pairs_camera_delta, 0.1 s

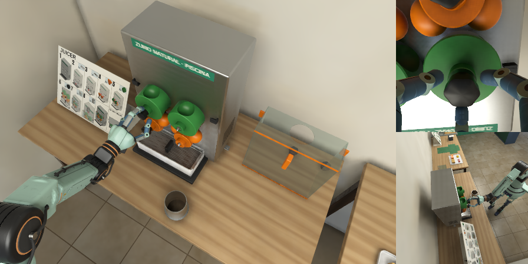R -204 -61 964, 52 -71 47, -67 -68 -29, 51, tips 0 -34 146, 29 17 146, -30 17 147. Base. Camera 1095, 2 -53 -84

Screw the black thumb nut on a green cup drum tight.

position x=+0 y=+0 z=+0 rotation rx=+0.1 ry=-0.1 rz=+0.1 grip=-9 thumb thumb_x=+0 thumb_y=+5 thumb_z=+0 index index_x=-3 index_y=-2 index_z=+0 middle middle_x=+5 middle_y=-2 middle_z=+0 | base forward=+0 left=+0 turn_left=+0.0
